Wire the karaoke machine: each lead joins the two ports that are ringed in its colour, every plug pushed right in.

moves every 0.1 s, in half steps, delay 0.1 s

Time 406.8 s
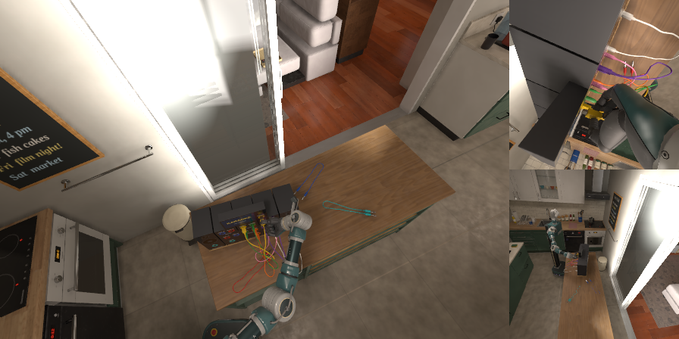C558 R470772342400507507507600500000t517536606i519556609m507545563r489543556l478541551e489752259

R496498493t503516490i504482488m500501498r500501498
Rt502512493i503486491
Ri503487492m500500499r500501499
Rm500499501
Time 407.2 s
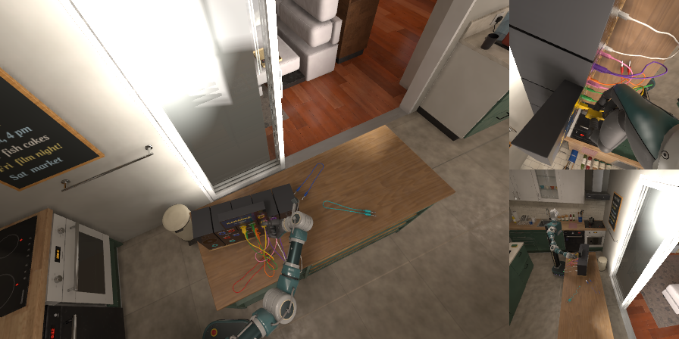C558 R471772340400507506508600500001t516535606i518556609m507546561r490544555l478542550e489752258

hold
Rr500500501
hold
R496498497497500499500
R495498503492498502500
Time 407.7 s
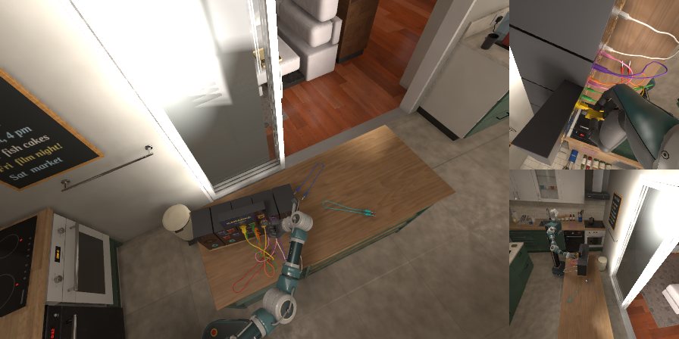C558 R471772340400508506508600500001t516535606i518556609m507545562r490544556l478542550e489752258

R493498508489498505500
R490498512487498506500
R491496509487498506500
hold
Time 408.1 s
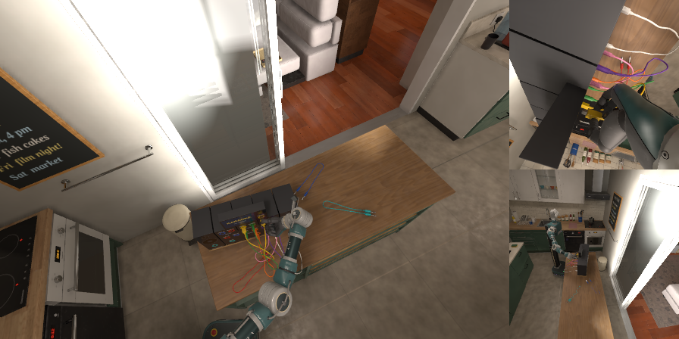C558 R470772343400505504504600492001t516535606i518556609m507545562r490544556l478542550e486749263

hold
R499498494499500498500
R497498495
hold
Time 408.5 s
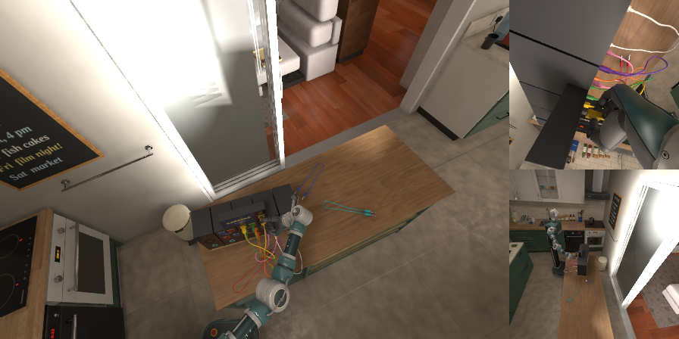C558 R470771343400504504503599490001t516535606i518556609m507545562r490544556l478542550e484746266

hold
Rt501512493
hold
hold
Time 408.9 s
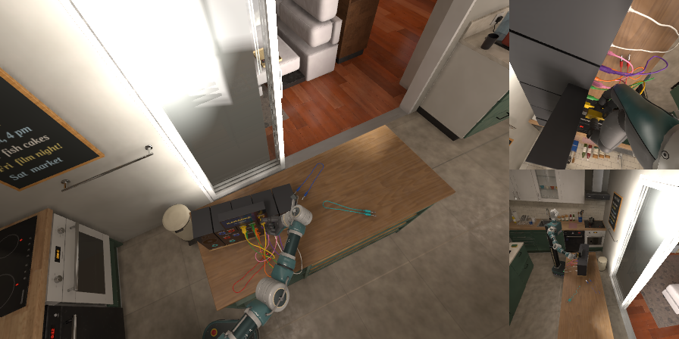C558 R470772343400504504503599490000t516535606i518556609m507545562r490544556l478542550e484746267

hold
R495498498
R494498501
R494498501
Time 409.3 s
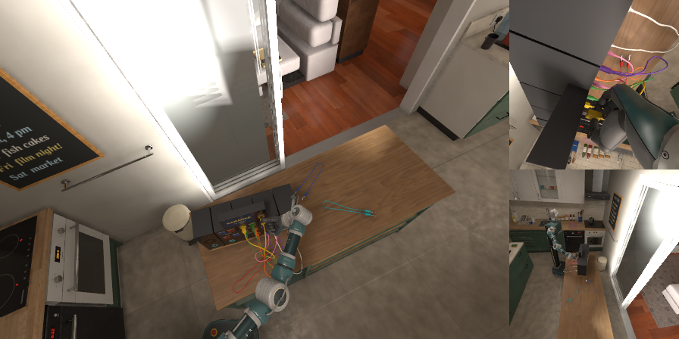C558 R470772344400504504503599490000t515535606i518556609m507545562r490544556l478542550e483746267

R494498501
R494498501t502513492m500500501
R494498501501502502500t502515491i503484491
Rt503518489i504482488
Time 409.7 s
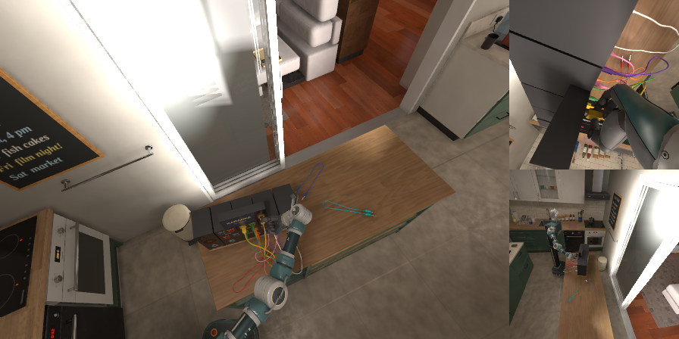C558 R470772345400504504504599490000t515535606i518556609m507545562r490544556l478542550e482745268

Rt504520487i504480486
Rt505522485i505478484
Rt505524483i505476482
R495496498496502497500
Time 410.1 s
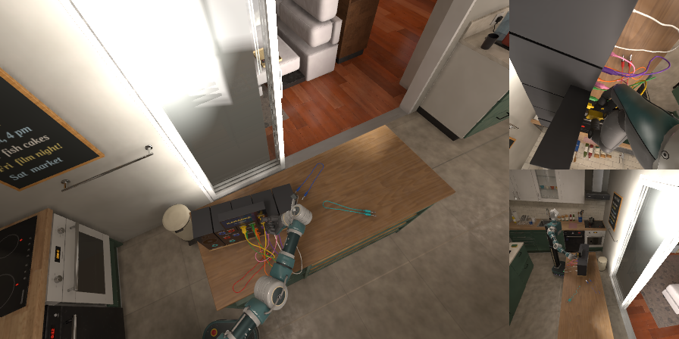C558 R470772345400503505503599490000t514535606i519556609m507545563r490544556l478542550e482745268

R494494501492508497500t505523484i505477483
R494494501487512497500
R495494503487512497500
R493494504490508498500
